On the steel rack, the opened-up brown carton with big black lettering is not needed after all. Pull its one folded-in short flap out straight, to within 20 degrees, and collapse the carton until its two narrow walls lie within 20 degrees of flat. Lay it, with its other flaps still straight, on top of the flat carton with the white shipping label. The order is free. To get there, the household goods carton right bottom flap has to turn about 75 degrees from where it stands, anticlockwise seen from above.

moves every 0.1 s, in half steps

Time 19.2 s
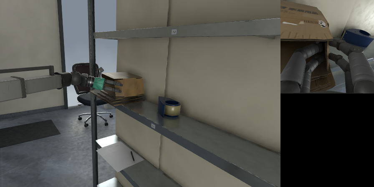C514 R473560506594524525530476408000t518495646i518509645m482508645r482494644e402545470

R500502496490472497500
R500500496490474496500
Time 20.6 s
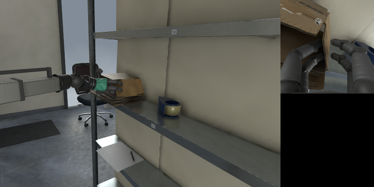C514 R473560506584524549554458427016t518485646i518517646m482516646r482485646e406545455

hold
Rr500498500
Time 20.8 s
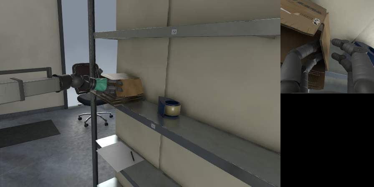C514 R473560506584524549554458427019t518483647i518518646m482517646r482484646e406545455

R492500497t500498500i500501500m500502500r500498500
R481500490r500498500
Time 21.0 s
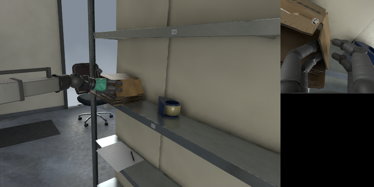C514 R471560505584524549555458427020t518482647i518518646m482518646r482482646e406545455

R462498481
R448496473501500497500i500501500
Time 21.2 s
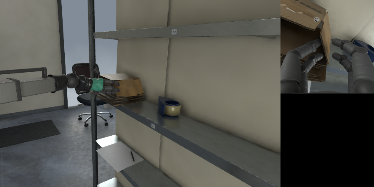C514 R467560503584524549554458427021t518481647i518518646m482519646r482482646e402545453

R445494470
R452496476
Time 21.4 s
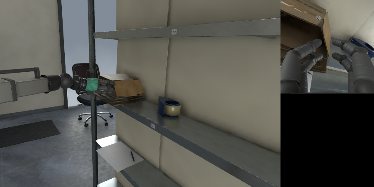C514 R461559500584523549554458427022t518481647i518519646m482519646r482482646e396545449

R468498485
R486500493
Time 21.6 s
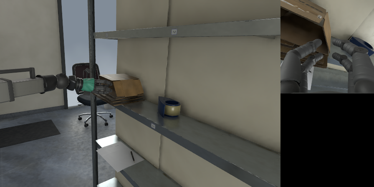C514 R458559498584522549554458427022t518481647i518519646m482519646r482482646e393545447

hold
hold
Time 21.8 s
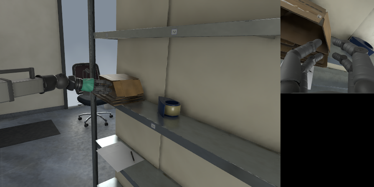C514 R458559498584523549554458427022t518481647i518519646m482519646r482482646e392545447

hold
hold
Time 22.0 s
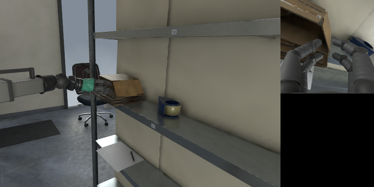C514 R458559498584523549554458427022t518481647i518519646m482519646r482482646e392545447

hold
hold
